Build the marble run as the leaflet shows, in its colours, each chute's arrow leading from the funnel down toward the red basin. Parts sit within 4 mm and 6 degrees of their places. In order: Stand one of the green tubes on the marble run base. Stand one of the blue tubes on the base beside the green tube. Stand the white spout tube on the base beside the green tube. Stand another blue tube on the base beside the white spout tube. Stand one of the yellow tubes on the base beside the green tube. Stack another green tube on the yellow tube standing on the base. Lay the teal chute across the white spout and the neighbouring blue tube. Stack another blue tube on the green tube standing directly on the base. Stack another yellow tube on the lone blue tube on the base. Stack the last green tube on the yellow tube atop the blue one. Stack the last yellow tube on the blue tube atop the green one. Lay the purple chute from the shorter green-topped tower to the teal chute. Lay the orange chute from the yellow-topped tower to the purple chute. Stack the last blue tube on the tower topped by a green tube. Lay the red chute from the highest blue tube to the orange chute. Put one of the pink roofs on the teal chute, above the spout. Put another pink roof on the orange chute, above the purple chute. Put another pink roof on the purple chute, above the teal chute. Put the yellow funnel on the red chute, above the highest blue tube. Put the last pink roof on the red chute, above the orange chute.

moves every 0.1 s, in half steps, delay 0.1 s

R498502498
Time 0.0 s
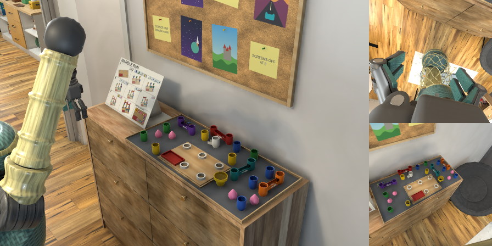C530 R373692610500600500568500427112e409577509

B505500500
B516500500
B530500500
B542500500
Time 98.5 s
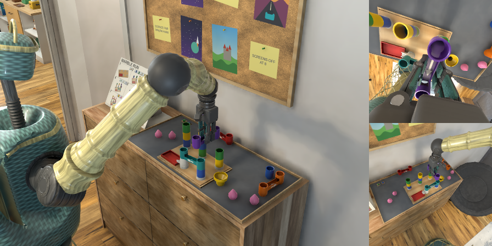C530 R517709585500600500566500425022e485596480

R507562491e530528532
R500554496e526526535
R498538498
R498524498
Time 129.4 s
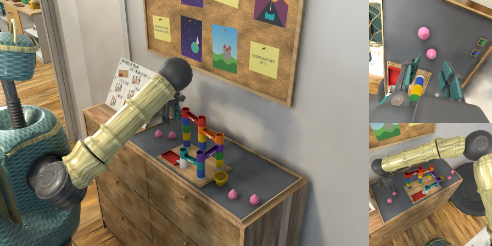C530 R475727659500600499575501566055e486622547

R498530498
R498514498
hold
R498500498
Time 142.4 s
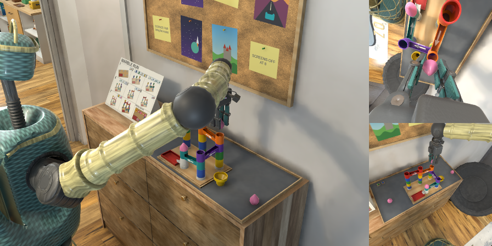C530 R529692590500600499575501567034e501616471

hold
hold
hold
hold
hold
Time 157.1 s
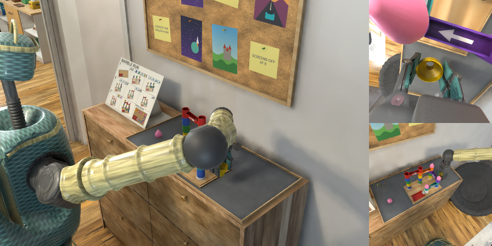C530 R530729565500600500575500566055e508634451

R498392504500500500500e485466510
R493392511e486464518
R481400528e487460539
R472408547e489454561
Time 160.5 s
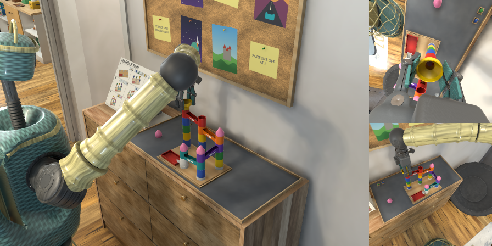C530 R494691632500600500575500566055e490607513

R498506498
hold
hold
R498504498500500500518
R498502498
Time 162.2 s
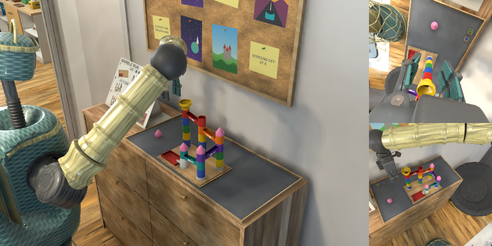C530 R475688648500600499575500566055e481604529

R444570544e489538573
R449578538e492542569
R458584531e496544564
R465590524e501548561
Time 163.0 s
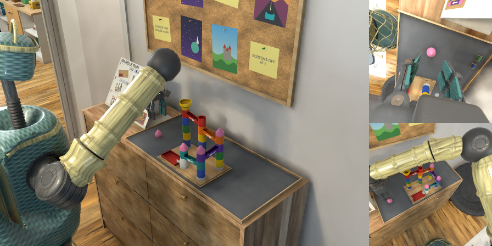C530 R457723663500600499575501566055e476616553

R498550498e511538524
R498530498e510530517
R498514498e506522513
Re505518511
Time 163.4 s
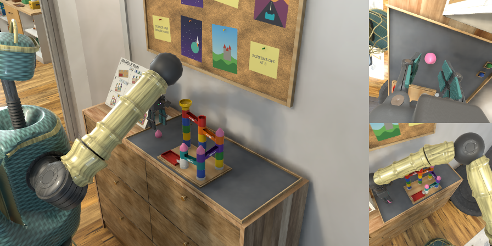C530 R457735663500600500575500566055e477621556

hold
hold
hold
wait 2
R498514498500500498500
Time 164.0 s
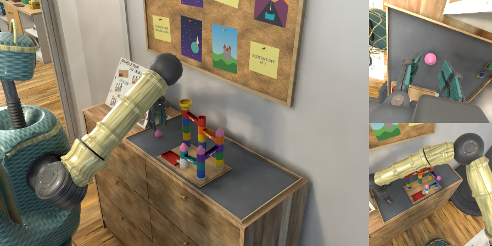C530 R457735663500600500575500566055e477621557

R498528498
R496544498
R498552498e513546524
R498542500
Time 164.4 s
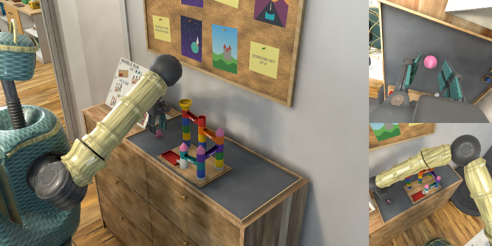C530 R457743663500600500575500566055e477623559

R500524498500500500460
R498510498500500500460
R496506498502500500460
R498504500502500500464
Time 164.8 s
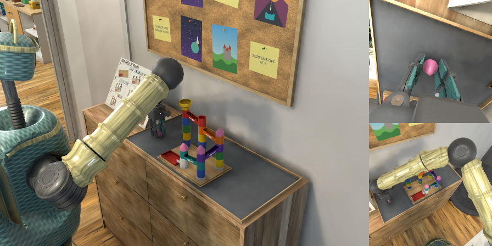C530 R457747663500600500575500566034e478627561

R500502498500500500500
hold
hold
R498488500
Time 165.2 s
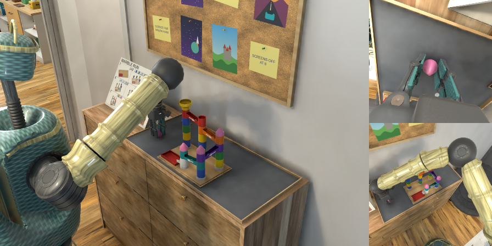C530 R457748663500600500575500566034e478627560

R498472500
R498444498
R498420498e502482484
R498402500e500478480
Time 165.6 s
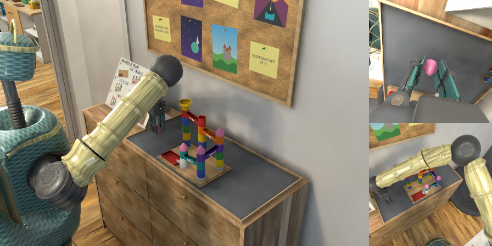C530 R457739663500600500575500566034e477623558

R498398498e496476481
R498396500e494476483
R498396498e494478485
R498396496e494480485
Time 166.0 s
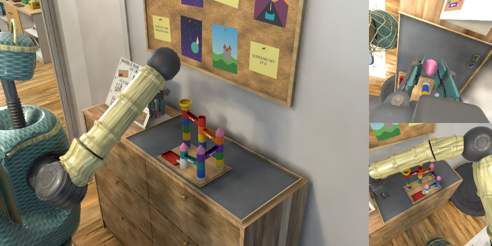C530 R457715663500600500575500566034e475614551

R505398493e496482483
R521406478e505484472
R539416462e515486460
R553430448e524492451
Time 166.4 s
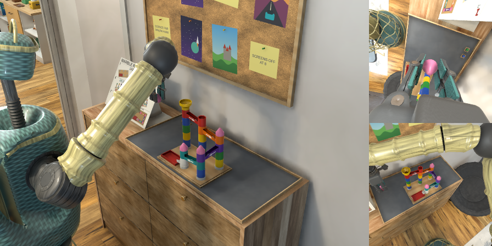C530 R460694660500600500575500567034e474606543

R562444439e531498447
R566458434e535502444
R571468430e537506444
R573476428e537510446
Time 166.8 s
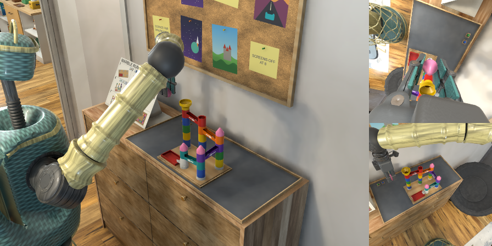C530 R477681644500600501575500567034e481602523

R573482428e537514446
R573490428e537518448
R575494429e534520450
R575500427e534522450
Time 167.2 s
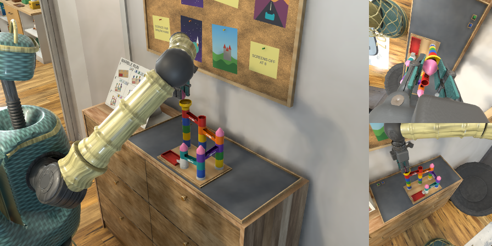C530 R492678630500600500575500567034e487602511

R571504428e532524453
R564510435e529526461
R553514446e525526473
R535514464e519522490
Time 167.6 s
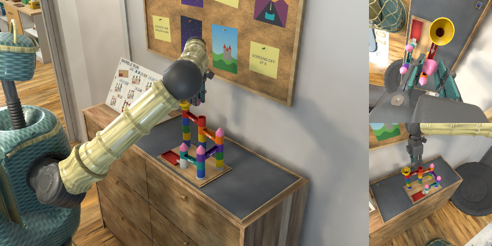C530 R507680615500600500575500567034e493606496

R519514480
R505510493
hold
hold
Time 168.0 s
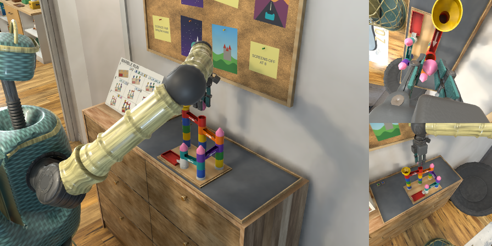C530 R512682612500600500575500567034e495608491

hold
hold
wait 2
R498514498
R498530498
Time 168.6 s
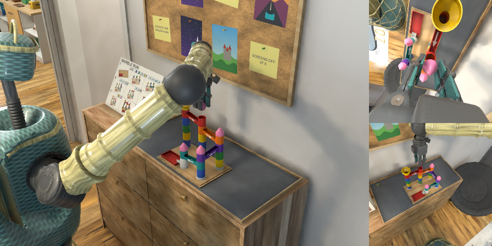C530 R512682612500600500575500567034e495608491

R500542498
R500544498
R498536498
R496524498
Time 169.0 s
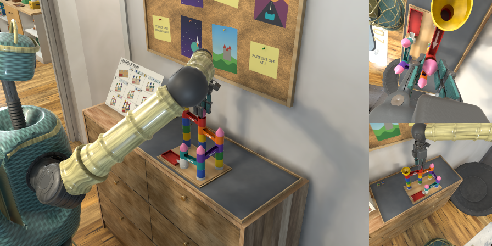C530 R512692612500600500575500567034e497610492

R496514498e514518520
R496510500
R498508500
hold
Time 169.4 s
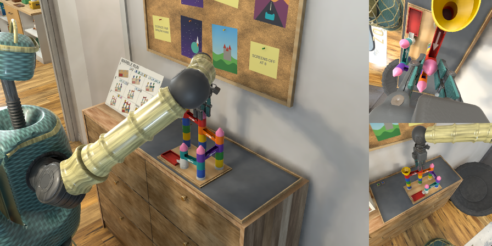C530 R512694612500600500575500566034e498611492

hold
R498502498500500500523
R498500498
hold
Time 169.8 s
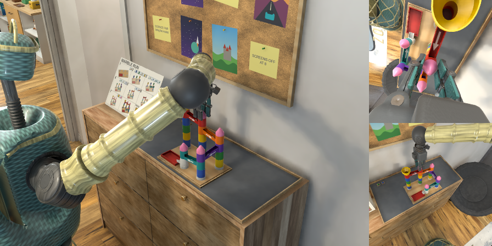C530 R512694611500600500575500566038e498611492

R496498500
R496486500
R497470494
R493450475
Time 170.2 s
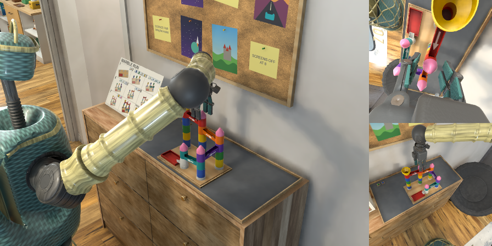C530 R512692611500600500575500567057e498611492

R490436452500500500540e494490467
R486430434500500500540e494492449
R483432421500500500540e493492439
R482436415500500500528e490494432
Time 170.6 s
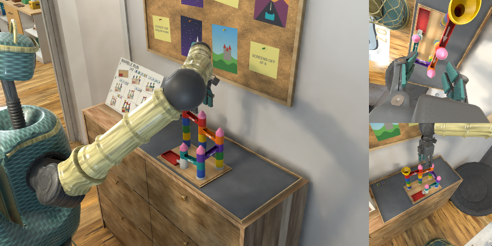C530 R510678600500600501575499567084e495607481

R483442411e490498432
R482456415e493504439
R483472423e498508449
R489488444e502510470
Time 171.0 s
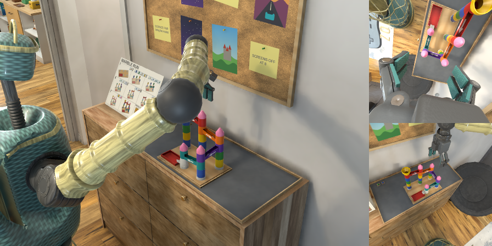C530 R506667582501600501575499567101e492606461

R492498465e505508493
R494504485e507506509
hold
R496500500
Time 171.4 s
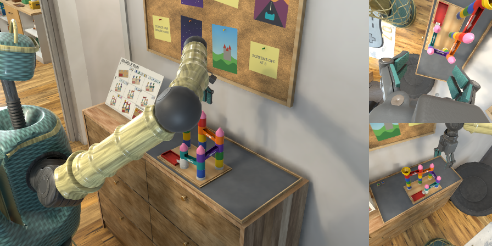C530 R505666575500600501575499567101e491607453

hold
hold
hold
hold
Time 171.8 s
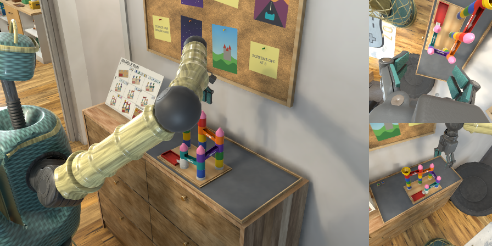C530 R505666575500600500575500567101e491607453

hold
hold
hold
hold
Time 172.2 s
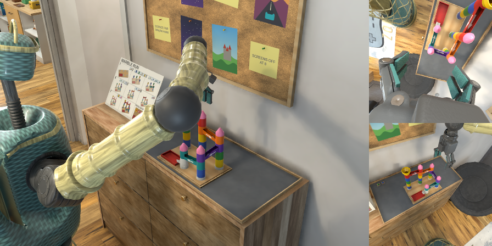C530 R505666575500600500575500567101e491607453

done
